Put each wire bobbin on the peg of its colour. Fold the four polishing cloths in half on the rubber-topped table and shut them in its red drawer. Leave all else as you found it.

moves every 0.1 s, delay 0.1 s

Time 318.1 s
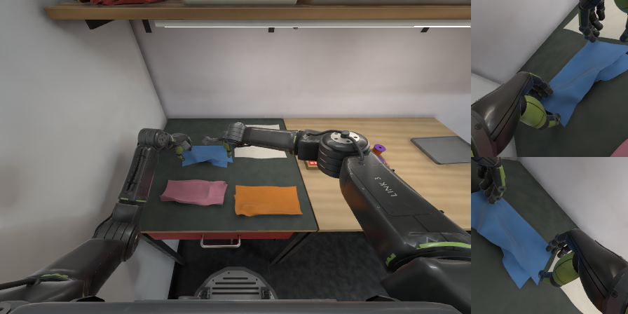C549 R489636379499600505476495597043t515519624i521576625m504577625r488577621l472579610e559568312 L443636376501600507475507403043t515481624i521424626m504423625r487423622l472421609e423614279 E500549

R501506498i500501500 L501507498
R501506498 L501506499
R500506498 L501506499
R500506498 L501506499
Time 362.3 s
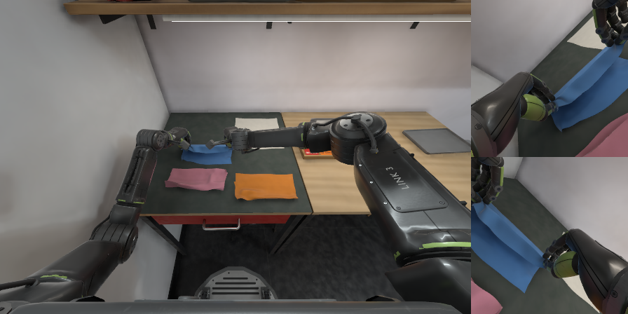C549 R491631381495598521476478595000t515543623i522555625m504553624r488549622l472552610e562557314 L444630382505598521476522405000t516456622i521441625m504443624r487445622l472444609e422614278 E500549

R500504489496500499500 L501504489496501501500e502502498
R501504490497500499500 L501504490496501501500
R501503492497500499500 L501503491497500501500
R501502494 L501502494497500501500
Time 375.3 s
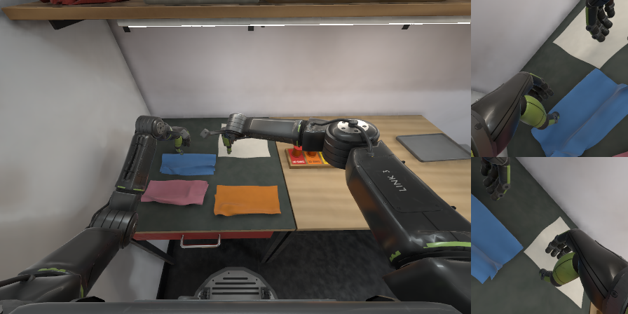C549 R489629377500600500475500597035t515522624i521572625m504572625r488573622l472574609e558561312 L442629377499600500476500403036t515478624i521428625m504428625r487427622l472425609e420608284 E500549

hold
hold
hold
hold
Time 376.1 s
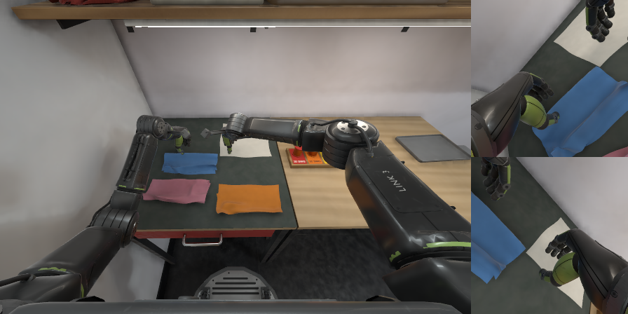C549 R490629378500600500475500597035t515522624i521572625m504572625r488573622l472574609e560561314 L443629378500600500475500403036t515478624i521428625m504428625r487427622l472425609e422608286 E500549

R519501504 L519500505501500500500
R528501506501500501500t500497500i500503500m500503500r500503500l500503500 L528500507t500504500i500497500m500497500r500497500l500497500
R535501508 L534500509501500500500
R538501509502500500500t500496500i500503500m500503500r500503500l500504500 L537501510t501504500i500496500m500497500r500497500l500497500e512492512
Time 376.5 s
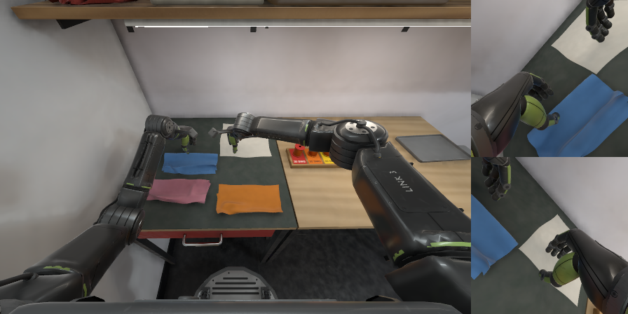C549 R496630380500600500475500597039t515520624i521574625m504574625r488574622l472576609e565561313 L449629380500600501476501403039t514480624i521427625m504426625r487425622l472424609e427608288 E500549

R537502509t500497500l500503500 L537502510502500500500e505488513
R535503509501500500500t500496500i500503500m500503500r500503500l500504500 L534503509t500503500i500497500m500497500r500497500l500497500e505487513
R532504509l500502500 L531504508501500499500t500502500e512490511
R528506508t500497500i500503500m500503500r500504500l500503500 L528506508t500503500i500497500m500497500r500497500l500496500
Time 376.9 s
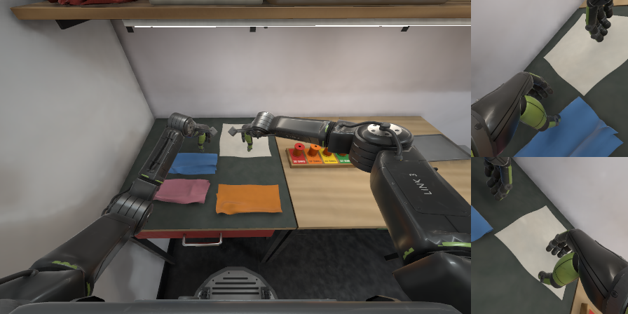C549 R511631384499600502475498597045t515517624i521577625m504577625r488577622l472580609e575561310 L465630385500600503475502403046t515484624i521423625m504423625r487422622l472421609e430603293 E500549

R526507507501500500500 L527507507501500499500
R525507507t500497500i500504500m500504500r500504500l500503500 L525507507t500503500i500497500m500497500r500497500l500497500
R522507506r500502500 L522507506
R519508505i500502500 L519507506t500502500r500498500
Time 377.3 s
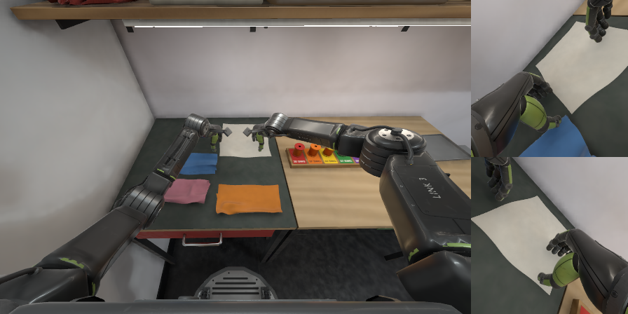C549 R525635389499600503475497597052t515513624i521580625m504580625r488582622l472584609e580563308 L479634389501600503475503403052t515487624i521420625m504419625r487419622l472416610e438601296 E500549

R515508503 L514508504
R510508502 L509509502501500500500
R506508500 L505508500
R503507500 L503507500
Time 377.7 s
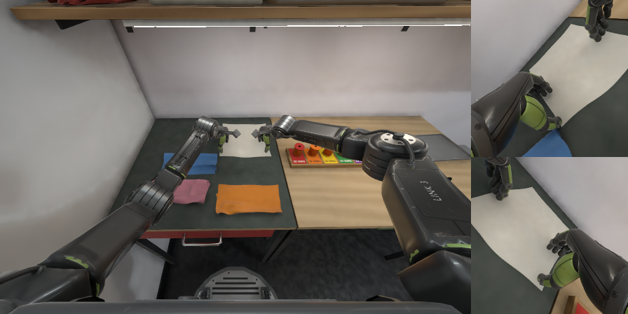C549 R532639391499600503475497597055t515512624i521582625m504583625r488583622l472585609e581565307 L485638392501600504475504403055t515488624i521418625m504418625r487417622l472416610e444599298 E500549

R501504499 L502504500
R500502499 L501501499
hold
hold
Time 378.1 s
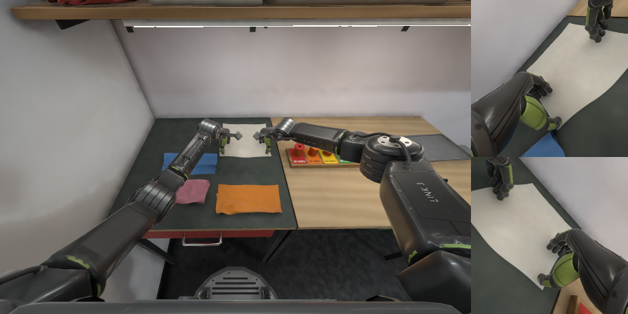C549 R533642391499600503475497597055t515512624i521582625m504583625r488583622l472585609e581567307 L487641392501600504475504403055t515488624i521418625m504418625r487417622l472416610e446599298 E500549

hold
hold
L499499499
R498498499 L498499499
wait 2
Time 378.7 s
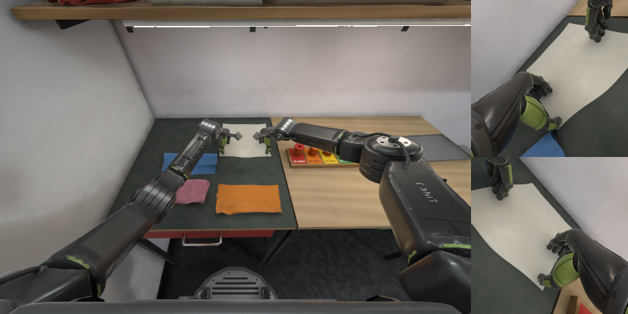C549 R533642392499600503475496597055t515512624i521582625m504583625r488583622l472585609e581567307 L486641392501600504475504403055t515488624i521418625m504418625r487417622l472416610e446599298 E500549

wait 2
L499500499
R499500499 L500501499
R499502499 L500502499
R499503499 L500502499
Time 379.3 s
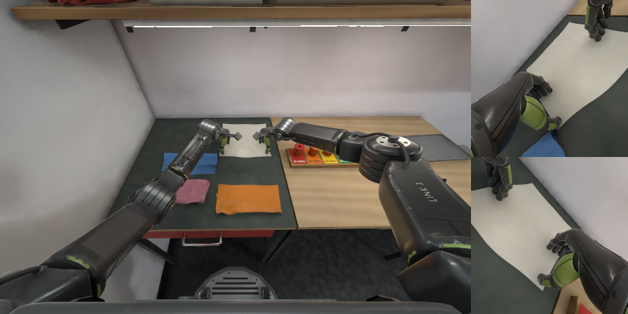C549 R533642392499600504475496597055t515512624i521582625m504583625r488583622l472585609e581567307 L486641392501600504475504403055t515488624i521418625m504418625r487417622l472416610e446599298 E500549

R499503499 L500503499
R499502499 L500502499
R499501499 L499501499
R500501499 L499502499
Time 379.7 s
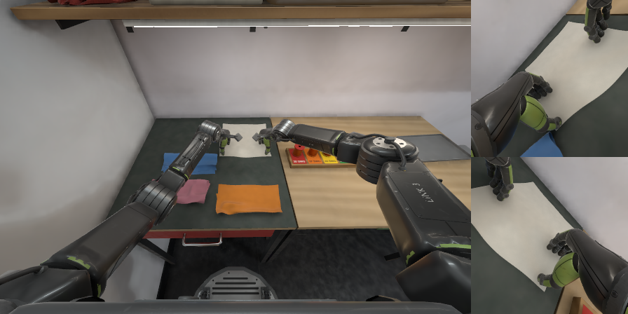C549 R533644392499600504475496597055t515512624i521582625m504583625r488583622l472585609e580568308 L487643393501600504475504403056t515489624i521418625m504418625r487417622l472416610e446599298 E500549

R500501498
L499503499
Rt501500500
Rt501499500
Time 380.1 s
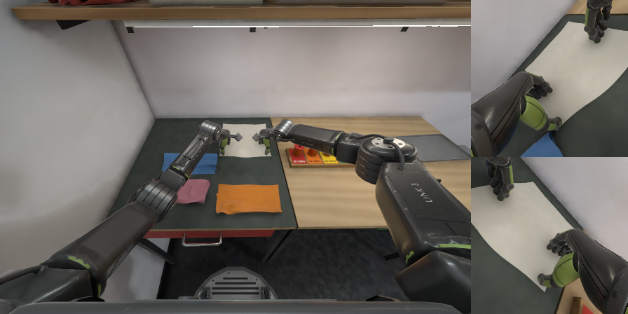C549 R533644392499600504475496597055t514512624i521582625m504583625r488583622l472585609e580568308 L487643393501600504475504403056t515489624i521418625m504418625r487417622l472416610e446599299 E500549

Lt501499501
hold
R499501499
Rt501499501 Lt501498500
Rt501501501r500496500l500496500 Lt501500500r500503500l501503500
Rt501506500i500497500m500498500r500494500l500494500 Lt501495500i500503500m500501500r500506500l501506500
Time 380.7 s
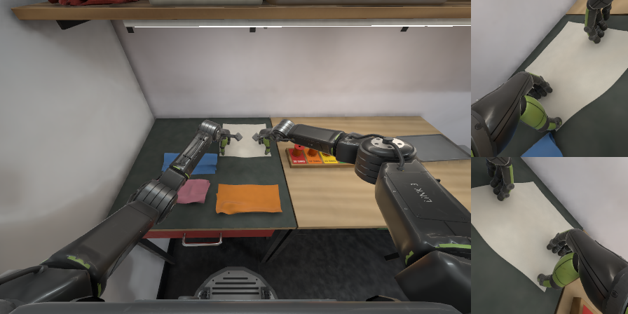C549 R533644393499600503475497597056t515511624i521582625m504583625r488583622l472585609e579568308 L487643393501600504475504403056t515489625i521418625m504418625r487417622l472416610e447598299 E500549

Rt501500500i500499500m501500500r500498500l500498500 Lt500497500i500501500r500501500l500501500
Rt501505500i500497500m500498500r500497500l500497500 Lt501495500i500503500m500502500r500504500l500503500
Rt501503500i500498500m500497500r500501500l500501500 Lt500496500m500503500r500500499l500499500
Rt501505500m500498500r500497500l500497500 Lt501496500m500501500r500504500l500504500
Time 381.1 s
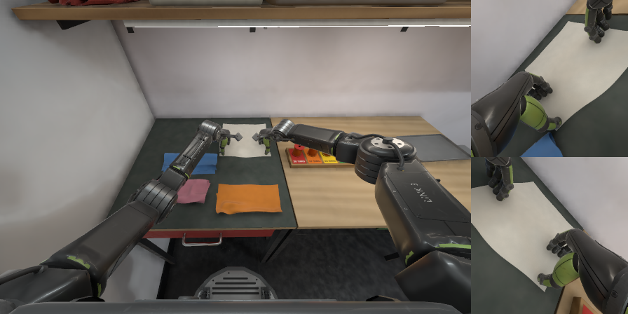C549 R533644393499600503475497597054t515512625i521580625m504582625r488579622l472581610e579568308 L487643393501600504475504403054t514489625i521420625m504419625r487421622l472419610e447598299 E500549

Rt501503500m500498500r500501500l500501500 L499503499m500502500r500499500l500499500
Rt501506500i500497500r500496500l500496500 Lt501494500i500502500r500504500l500504500
Rt501501500i500499500r500501500l500501500 Lt501496500i499500500r500498500l500498500
Rt501507500i500497500m500498500r500496500l500496500 Lt501494500i500503500m500501500r500504500l500504500
Rt501505500i500499500m500497500r500501500l500501500 Li500501500m500502500r500499500l500499500
Ri500498500m500499500r500496500l500496500 Lt501495500m500501500r500504500l500504500
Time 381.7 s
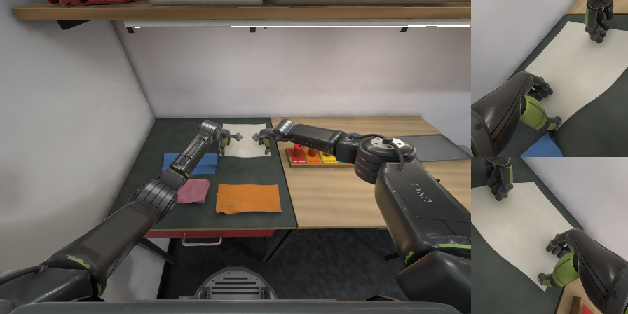C549 R533644393499600503475497597049t514513625i521577625m504578625r488576622l472577610e579568308 L487643393501600503475503403051t514488625i521423625m504422625r487424622l472422610e447598299 E500549

Rt501502500r500499500l501500500 Lt501490499i500503500m500502500r500503500l500503500
Rt501508499i500497500m500498500r500496500l500496500 Lt501497500i500501500m500501500
Rt501514498i500494499m500497499r500497500 Lt501491500i500504500m500502500r500503500l500503500
Rt501502500i500501500m500499500r500503500l500503500 Lt501494500i500501500
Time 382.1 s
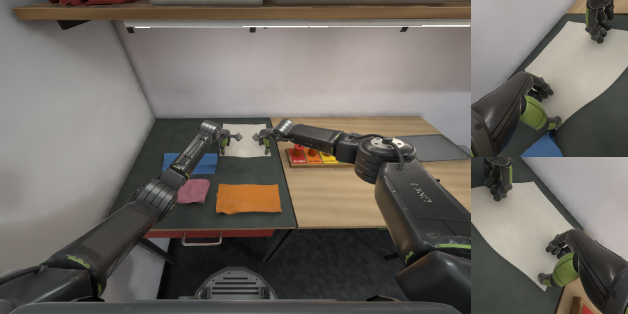C549 R533644393500600503475497597046t514514624i521574625m504576625r488573622l472575610e579568309 L487643393501600503475503403048t514488624i521425625m504424625r487428622l472426610e447598299 E500549

Rt501505500i500498500m500498500r500497500l500497500 Lt501489499i500504500m500502500r500502500
Rt501501500i500503500m500499500r500503500l500502500 Lt501494500i500501500m500501500r500502500l500502500
R500501499i500501500m500499500 Lt501489499i500504500m500502500
Rt501502500 Lt501494500i500501500m500501500r500502500l500503500
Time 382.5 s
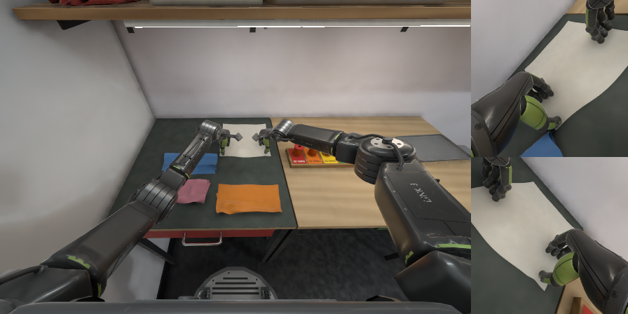C549 R533644393499600503475497597040t514518624i521573625m504574625r488573622l472575610e579568308 L487643393501600503475503403046t514488625i521428625m504426625r487430621l472428610e447598299 E500549

Lt501488499i500504500m500502500r500502500
Rt501501500i500501500r500497500l500498499 Lt501493500i500501500m500501500r500502500
Rt501505500i500498500m500499500r500494500l500495500 Lt501488499i500503500m500502500r500502500l500502499
Rt501503500m500498500r500498500l500499500 Lt501493500i500501500m500501500r500502500
Rt501506500m500499500r500497500l500497500 Lt501487498i500504499m500502499r500502500l500502500
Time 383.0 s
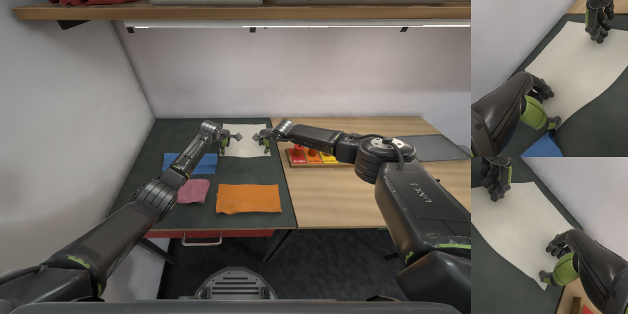C549 R533644393499600503475497597041t514518624i521575625m504574625r488572622l472574609e579568308 L487643393501600503475503403043t514487625i521432625m504428625r487433621l472431609e447598299 E500549

Rt501512498i500496499m500497499r500498500 Lt501492500i500501500m500501500r500502500l500502500
Rt501504500i500499500m500499500r500497500l500497500 Lt501486498i500504499m500502499
Rt501508499i500497500m500498500r500497500l500497500 Lt501494499i500500501m500500501r500501500
Rt500500501i500501501m500501501 Lt501488499i500503500m500502500r500501500
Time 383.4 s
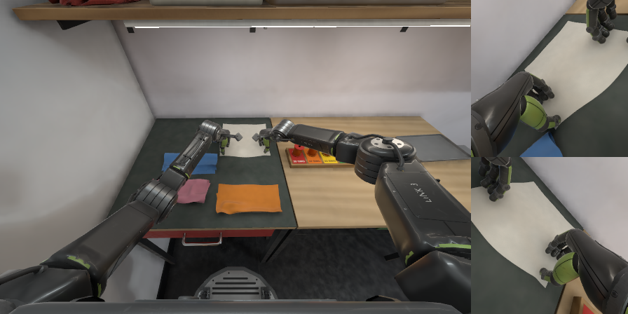C549 R533644393499600503475497597032t515524624i521571625m504571625r488569622l472571609e579569308 L487643393501600503475503403038t514485624i521434625m504430625r487435621l472433609e447598299 E500549

Rt501506499i500498500m500499500 Lt501494500i500499500m500500501l500501500
Rt500501500i500501500r500498500l500498500 Lt501489499i500502499m500502499r500501500
Rt501506499i500497500m500497500 Lt501495500i500501500m500501500r500502500l500502500
Rt500502500i500499500m500499500 Lt501489499i500504500m500502500
Rt501507499i500497500m500499500 Lt502484498i500506499m500503500
Rt500500501i500501500r500502500l500502500 Lt501493499i500499500m501500500r500501500
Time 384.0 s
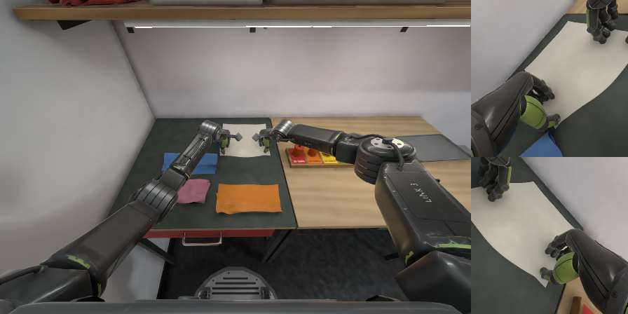C549 R533644393499600503475497597030t515524624i521569625m504569625r488566622l472568609e579568308 L487643393501600503475503403033t514483624i521437625m504432625r487437621l472435609e447598299 E500549

Rt501505499i500498500m500498500r500498500l500498500 Lt501493500i500492501m500499500r500493500l500493500
Rt500499500m500497500r500501500l500501500 Li500498501m500500501r500502500l500502500
Rt500506499m500499500r500497500l500497500 Lt501491499i500504500m500502500
Rt500501500i500501500r500501500l501501500 Lt501495500i500502500m500501500r500504500l501504500
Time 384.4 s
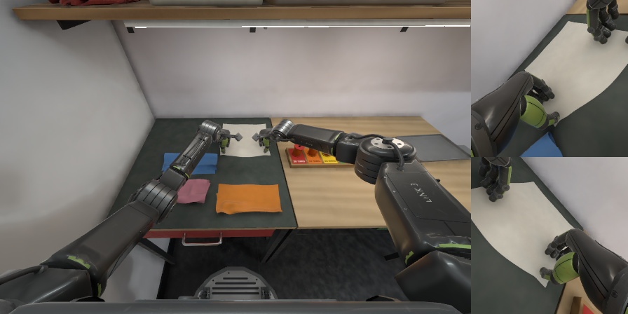C549 R533644393499600503475497597028t515525624i521567625m504568625r488565622l472567609e579568308 L487643393501600504475504403030t515478624i521434625m504432625r487434622l472432609e447598299 E500549

Rt500507499i500498500m500499500r500497500l500497500 Lt500494500i500497500m500501500r500495500l501495500
Rt501500500i500497500m500497500r500501500l501500500 Lt501494499i499500500m500501500r500502500l500502500
Rt501505499i500498500m500499500r500497500l500498500 Lt501489498i500504499m500502499
Rt500501500i500499500m500498500r500501500l500501500 Lt501493499i500501500m500501500r500504500l500504500
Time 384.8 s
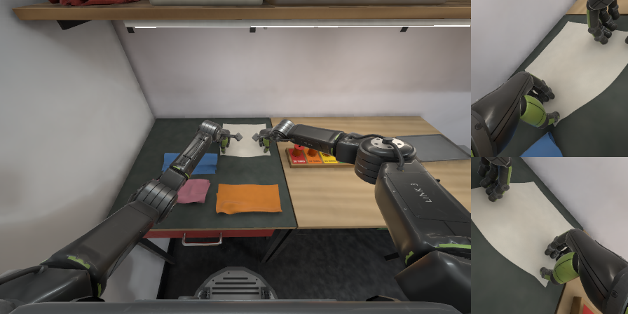C549 R533644393499600503475497597026t515525624i521566625m504567625r488564622l472566609e579568309 L487643393501600504475504403028t514478625i521436625m504434625r487436622l472434609e447599299 E500549

Rt500506499i500498500r500496500l500497500 Lt501488498i500502500m500502500
Rt500501500i500501500m500501500r500501500l500500499 Lt502483496i500504499m500503499
Rt501507499i500498500m500499500r500496500l500496500 Lt501496499i500499500m500499500r500497500l500497500
Rt500502500i501500500m500499500r500501500l500501500 Lt500498500i500496500m500499500r500495500l500495500
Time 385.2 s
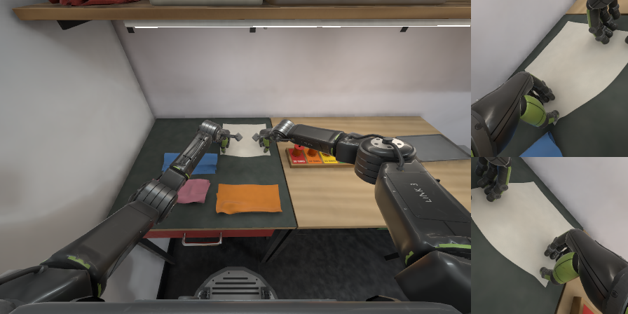C549 R533644393499600503475497597024t515525624i521564625m504565625r488563622l472565609e579568309 L487643393501600503475503403023t515475624i521439625m504435625r487440622l472438609e447599299 E500549

Rt501507499i500497500r500497500l500497500 Lt500502502m500499501
Rt501513497i500494498m500497499r500498500 Lt500502501i500499500m500499500r500501500l500501500
Rt500503500i499500500m499500500r500501500l500501500 Lt501496500i500504500m500501500r500505500l500505500
Rt500505499i500499500m500499500r500498500l500498500 Lt501491497i500507499m500503499r500506500l500506500
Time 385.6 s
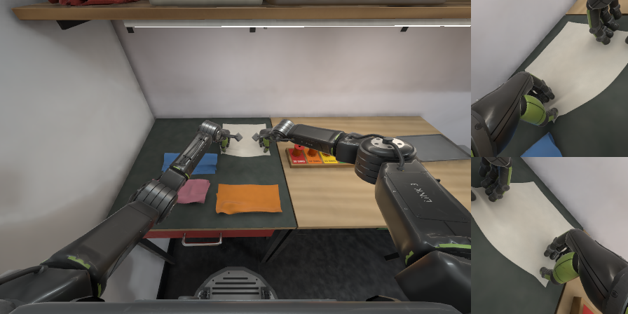C549 R533644392499600503475497597020t515528624i521561625m504564625r488561622l472562609e579568308 L487643393501600504475504403019t515470624i521436625m504435625r487436622l472434609e447599299 E500549

Rt500498501i500504501m500501501r500501500l500502500 Lt500498500i500499500m500501500r500502500l500502500
Rt500504500i500499500m500499500r500497500l500497500 Lt501493499i500499500m500501500r500501500l500501500
Rt500501500i500501500m500499500r500503500l500503500 Lt500499500m500499500r500501500l500501500
Rt500504499i500498499r500497500l500497500 Lt501494499i500504500m500501500
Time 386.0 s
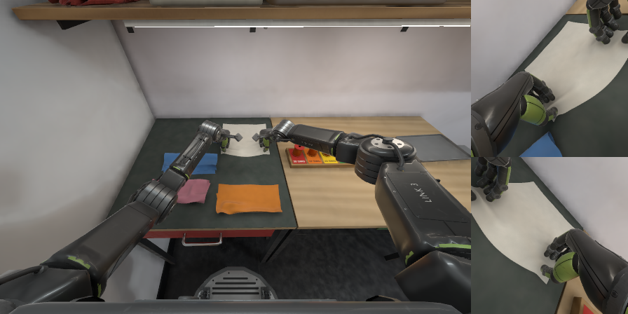C549 R533644393499600503475496597017t515530624i521562625m504564625r488560622l472563609e579568308 L487643393501600504475504403015t515468624i521439625m504437625r487441622l472439609e447599299 E500549

Rt500501500i500501500r500501500l500501500 Lt501489496i500507498m500503499r500502500l500502500
Rt500505499i500498500m500499500r500497500l500497500 Lt500498500i500499500m500500501r501500500l501500500
Rt501511497i500496499m500498499 Lt500503501i500496501m500500501r500495500l500495500
Rt501514496i500494499m500497499 Lt500507502i500494501
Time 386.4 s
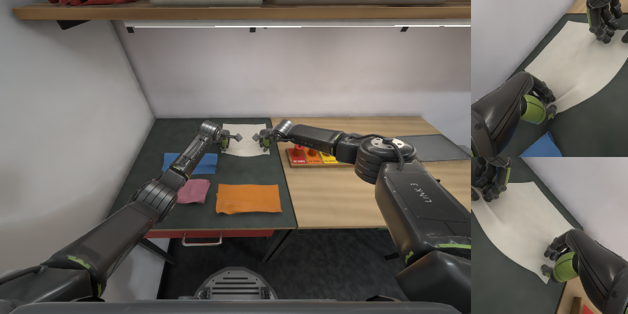C549 R533644392499600503475497597016t515531624i521562625m504562625r488560622l472562609e579568308 L487643393501600504475504403007t515463622i521443624m504439624r488442622l472440609e447599299 E500549

Rt500498501i500502501m500501500r500504500l500504500 Lt500508502i500497501l500496500
Rt499492503 Lt500508502m500498501
Rt499488503i500506501m500502501 Lt500508503
Rt499490503i500503501 Lt500509502
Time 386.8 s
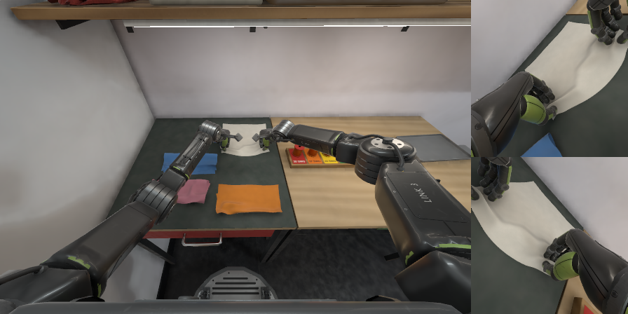C549 R533644392499600504475496597009t516537623i521560625m504562625r488561622l472563609e579568308 L487643393501600504475504403012t515465623i521438625m504438625r487437622l472435609e447599298 E500549

Rt499490502i500501500
Lt500510502
Rt499492501 Lm500501500
R500501497500500500500
R500501497501500501500t499493501 L498502497501500500500t500510502
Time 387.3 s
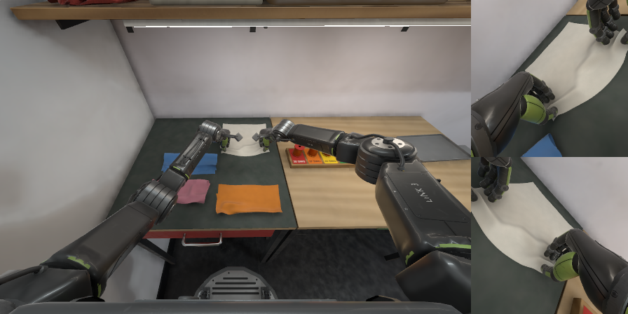C549 R533644392499600504475496597016t515531624i521563625m504563625r487563622l472565609e579568308 L487643393501600504475504403015t515467624i521437625m504437626r487437622l473435609e447599298 E500549

R501502497504500501500 L498502497503500499500
R501502497506500501500t499493501i500501500m500501500r500502500l500502500 L498503496505499498500m500499500
R500502497505500501500t499491501i500503500m500503500r500504500l500504500 L498503497505499499500t499513501i500497500m500496500r500497500l500496500
R500503499503500501500t499492501i500501500m500502500r500502500l500502500 L499503499503500500500t500511501i500499500m500499500r500499500l500499500
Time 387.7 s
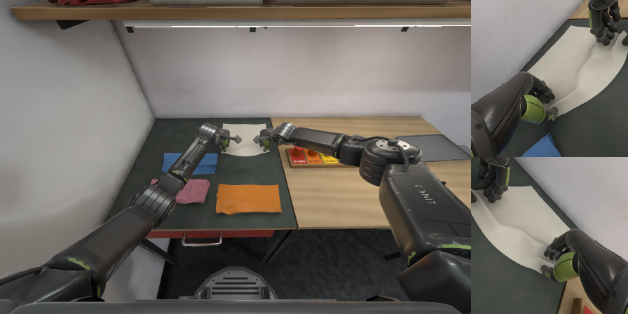C549 R533643393497599510476490596018t515530624i521563625m504563625r487563622l472566609e582569307 L487642393503599510476511404016t515469625i521437625m504438626r487437622l473435609e445601297 E500549

R499503501t499486500i500506500m500506500r500506500l500506500 L499504501500500500500t500517500i500494500m500494500r500494500l500494500
R499503502499500499500t499490500i500502500m500502500r500501500l500501500 L499504501498500500500t500514500i500498500m500498500r500498500l500498500
R499504502498500499500t499484500i500508500m500507500r500507500l500507500 L499504502t500520499i500492500m500492500r500492500l500492500
R499503502497500499500t500488500i500502500m500502500r500502500l500502500 L499503502497500501500t500516500i500497500m500497500r500497500l500498500
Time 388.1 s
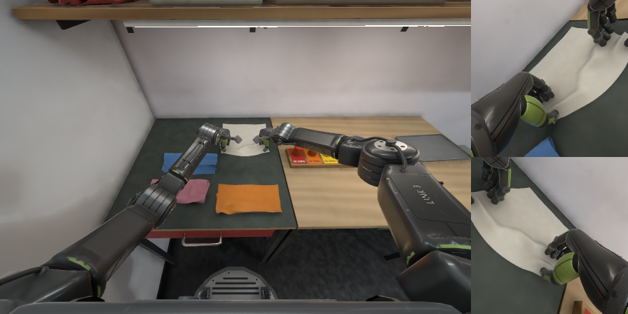C549 R532643394497599511475489596029t515524624i521568625m504567625r487568622l472570609e581569307 L487642395503599511476511404027t515475624i521433625m504433626r487432622l472430609e445601297 E500549

R499503502t500482500i500508500m500510500r500509500l500509500 L499503501497500501500t500521500i500492500m500491500r500491500l500491500
R499503501498500499500t500483500m500509500l500506500 L500503500497500501500t500518500i500494500r500494500l500494500
R500503499497500499500i500506500 L499503500
R500503499i500504500m500502500 L499503499498499500500
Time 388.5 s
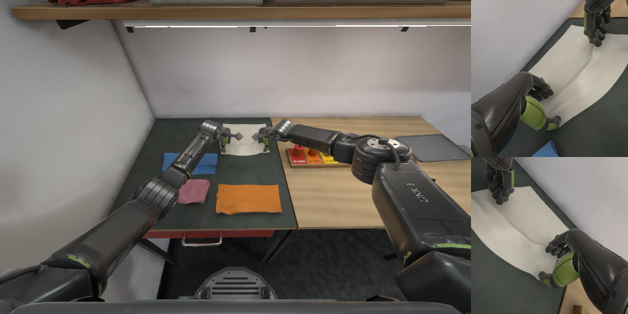C549 R532644396498600508475492597043t514516624i521574625m504575625r487575622l472577609e578569308 L488642396502600508475508403046t515487624i521426626m504425626r487425622l472423609e448597299 E500549

R500502498498500499500t501489500i500503500m500499500 L499503498498499500500t500508500
Rt501502500i500497500r500494500l500495500 L499503497498500500500t500506500e500494504
R500502497499500499500t501513499i500494499m500498499 Lt500503501e497495504
Rt501520498i500491499m500497499 Lt501502501
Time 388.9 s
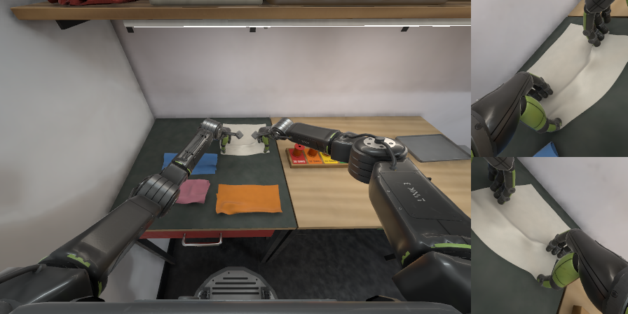C549 R532644396499600505475495597050t515511624i521576625m504577625r487574622l472576609e576569309 L488643396501600504475505403052t515491624i521424625m504423626r487423622l472421609e448595301 E500549

Lt501501501
Ri500496499m500497500r500498500l500498500 Lt501500501
Rt500505500i500498500m500497501r500496500l500496500 Lt501499500
Rt500501501l500496500 Lt501498500
